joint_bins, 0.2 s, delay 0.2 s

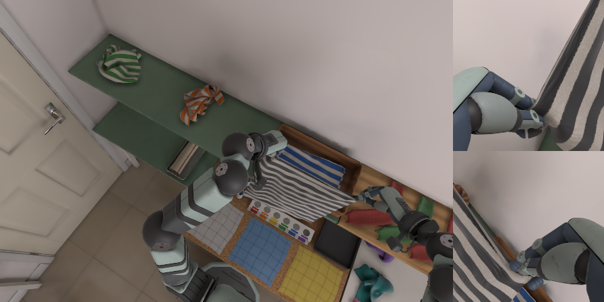R joints 152 25 79 59 69 -48 -48, 477 -83 785, 0 46 -89, 87 43 22, 0, tips 10 43 103, 18 39 105, 3 45 108, -11 38 102. L joints 167 23 53 64 66 -52 -63, 477 170 781, 18 -10 -98, -87 45 -20, 0, tips 10 -37 105, 18 -43 106, 4 -44 106, -10 -38 102. Torso joints 838. Base. Camera 133 167 1431, 39 17 -91, 50 -86 6

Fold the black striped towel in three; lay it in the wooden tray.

128 128 128 128 128 128 128 0 128 128 128 128 128 128 128 128 128 128 128 128 128 128 128 128 128 128 128 0 128 128 128 128 128 128 128 128 128 128 128 128 128 128 128 128
